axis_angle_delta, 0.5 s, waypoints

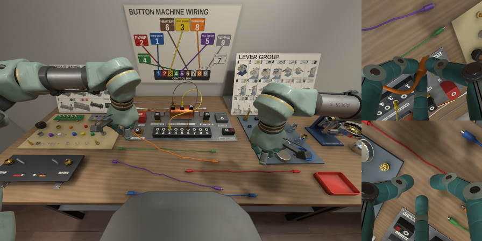R 360 -294 149, 0 -29 -96, 0 96 -29, 24, tips 0 -20 147, 17 10 147, -17 10 147. L 432 210 187, 11 27 -96, -1 96 27, 9, tips 0 13 144, 9 -7 145, -10 -7 145. Base. Head 0 42. Camera 109 0 547, 74 0 -68, 0 -100 0

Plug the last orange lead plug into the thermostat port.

right position: 0.1 -0.5 0.0; rotation: 0.02 0.15 0.99 0.5; gripper: 2.4; thumb: 0.0 0.0 0.0; index: 0.0 0.0 0.0; middle: 0.0 0.0 0.0
left position: -0.6 12.3 -5.1; rotation: 0.20 0.95 0.22 5.3; gripper: 0.0; thumb: -0.1 -0.4 -0.2; index: -1.5 0.5 -0.9; middle: 1.6 0.4 -0.8
base: 0.0 0.0 0.0
